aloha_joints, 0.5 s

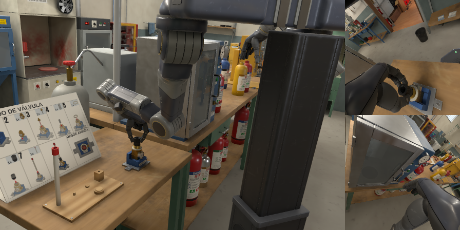R joints 62 78 -51 102 64 -98 25, 499 -321 453, 0 0 -100, 100 0 0, 96, tips 15 -12 123, 21 106 124, 4 106 125, -13 107 122, -28 104 102. L joints -9 30 42 72 14 -115 -114, 445 213 118, -1 -2 -100, 6 100 -2, 19, tips 15 -29 124, 24 -64 125, 6 -63 125, -10 -43 56, -22 -42 51. Torso joints 801. Base. Camera -598 495 596, 88 -36 -32, -36 -93 8
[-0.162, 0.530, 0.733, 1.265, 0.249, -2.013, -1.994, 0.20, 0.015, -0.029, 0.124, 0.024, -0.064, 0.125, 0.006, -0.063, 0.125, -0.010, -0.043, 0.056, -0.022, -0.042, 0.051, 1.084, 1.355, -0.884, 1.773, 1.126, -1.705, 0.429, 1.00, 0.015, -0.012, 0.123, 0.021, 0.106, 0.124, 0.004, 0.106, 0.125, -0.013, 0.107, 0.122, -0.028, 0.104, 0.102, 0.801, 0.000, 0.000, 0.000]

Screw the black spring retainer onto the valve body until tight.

[0.237, 0.526, 0.035, 1.145, 0.580, -2.014, -1.989, 0.05, 0.016, -0.048, 0.118, 0.022, -0.053, 0.121, 0.006, -0.053, 0.121, -0.010, -0.043, 0.056, -0.022, -0.042, 0.051, 1.083, 1.356, -0.885, 1.773, 1.125, -1.705, 0.429, 1.00, 0.015, -0.012, 0.123, 0.021, 0.106, 0.124, 0.004, 0.106, 0.125, -0.013, 0.107, 0.122, -0.028, 0.104, 0.102, 0.802, 0.000, 0.000, 0.000]
